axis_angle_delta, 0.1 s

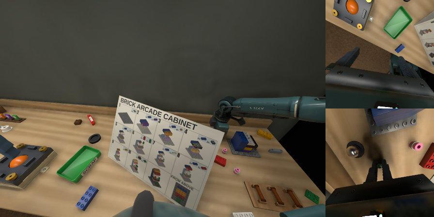R 480 -353 870, 0 0 -100, -96 29 0, 14. L 321 399 1102, 1 -1 -100, 0 -100 1, 110. Base. Camera 116 -12 1355, 80 -11 -59, -14 -99 0

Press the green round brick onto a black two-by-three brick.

right position: 0.0 0.0 0.8; rotation: 0.44 -0.86 0.26 0.1; gripper: 0.7
